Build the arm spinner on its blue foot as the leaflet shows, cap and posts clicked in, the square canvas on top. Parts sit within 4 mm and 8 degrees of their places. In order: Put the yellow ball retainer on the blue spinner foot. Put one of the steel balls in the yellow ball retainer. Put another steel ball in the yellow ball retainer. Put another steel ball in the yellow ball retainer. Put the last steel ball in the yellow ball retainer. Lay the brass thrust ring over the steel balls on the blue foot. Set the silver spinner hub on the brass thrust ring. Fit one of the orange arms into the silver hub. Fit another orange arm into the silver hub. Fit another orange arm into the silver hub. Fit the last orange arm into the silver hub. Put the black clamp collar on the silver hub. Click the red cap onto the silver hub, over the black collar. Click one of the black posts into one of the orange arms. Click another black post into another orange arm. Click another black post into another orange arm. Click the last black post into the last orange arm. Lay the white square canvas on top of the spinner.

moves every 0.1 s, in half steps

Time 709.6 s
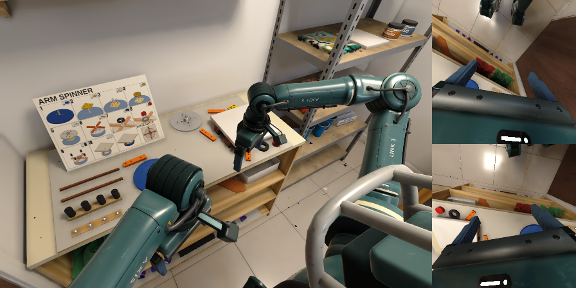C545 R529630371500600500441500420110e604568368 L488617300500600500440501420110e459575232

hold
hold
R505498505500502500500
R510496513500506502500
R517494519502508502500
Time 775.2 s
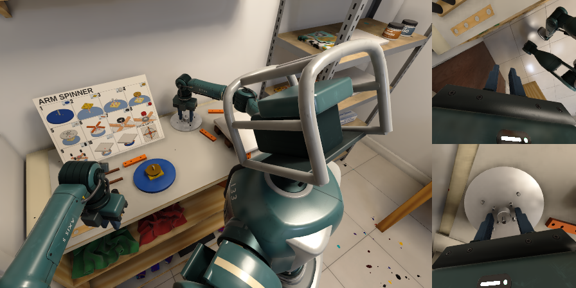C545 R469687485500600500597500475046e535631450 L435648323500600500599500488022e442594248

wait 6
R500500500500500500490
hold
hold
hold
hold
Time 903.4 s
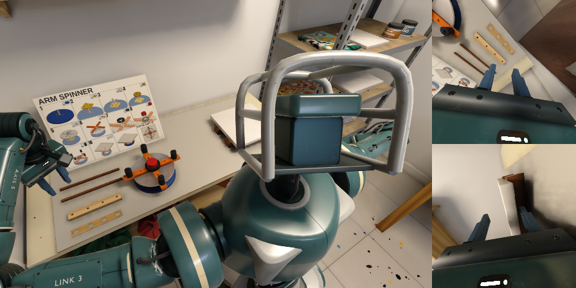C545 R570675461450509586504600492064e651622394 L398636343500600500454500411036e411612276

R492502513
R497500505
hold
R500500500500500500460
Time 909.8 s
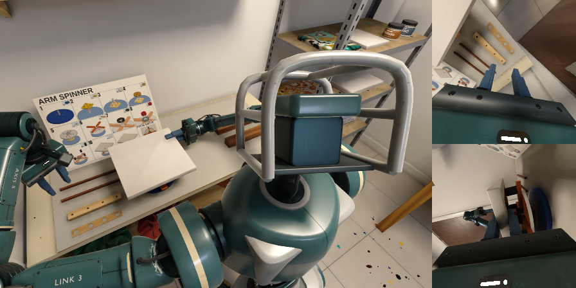C545 R454663422416498446499600499019e562628427 L397636343500600500455500411036e411612276

R500500500500500500517
hold
hold
hold
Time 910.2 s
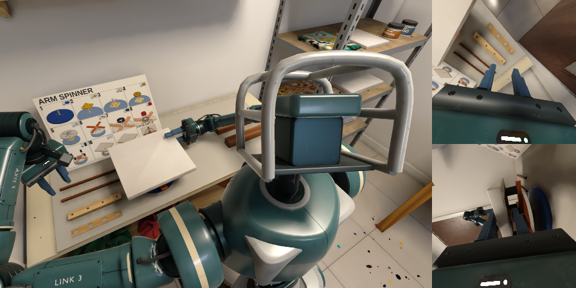C545 R454663422416498446499600499036e562628427 L397636343500600500455500411036e411612276

hold
hold
R507500505
R518500511
R534498521
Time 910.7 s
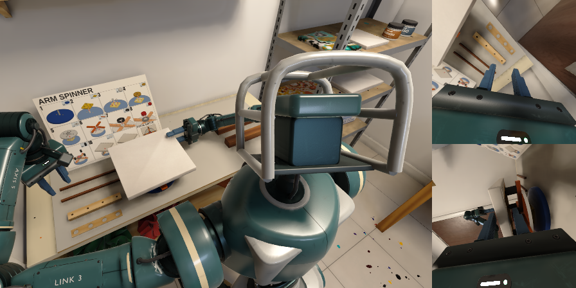C545 R457663424416498446499600499036e563628428 L397636343500600500455500411036e411612276

R545496529
R554492532
R558486529e544476511
R557470515
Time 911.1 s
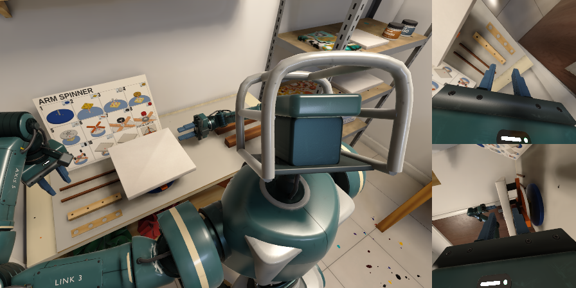C545 R468661430415498447499600499036e572625430 L397636343500600500455500411036e411612276

R556450497
R552438481
R544436474
R533448476
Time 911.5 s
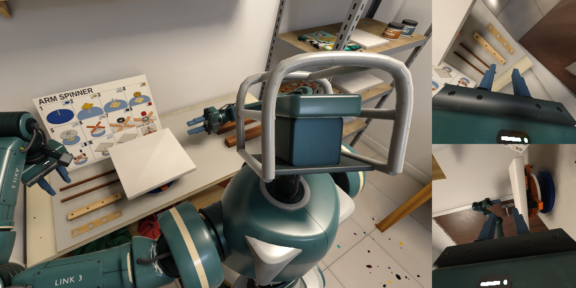C545 R477650426415498447499600499036e585616431 L397636343500600500455500411036e411612276

R521462482
R513478490
hold
hold
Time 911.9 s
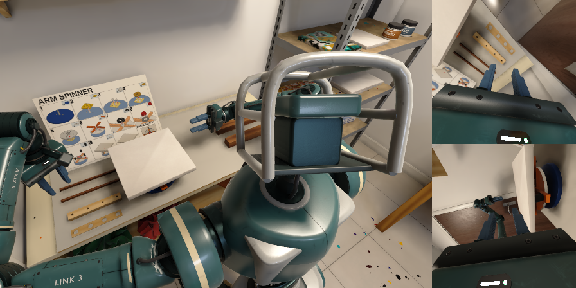C545 R480645424416498446499600499036e590612431 L397636343500600500455500411036e411612276

hold
hold
hold
hold
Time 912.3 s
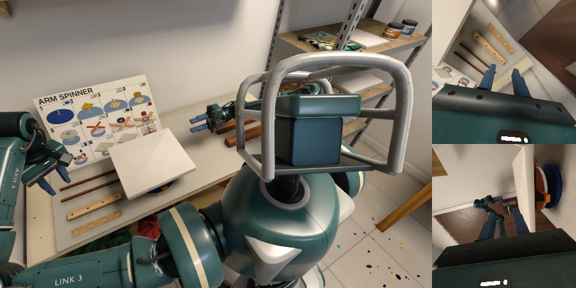C545 R480645424416498446499600499036e590612431 L397636343500600500455500411036e411612276

hold
hold
hold
hold
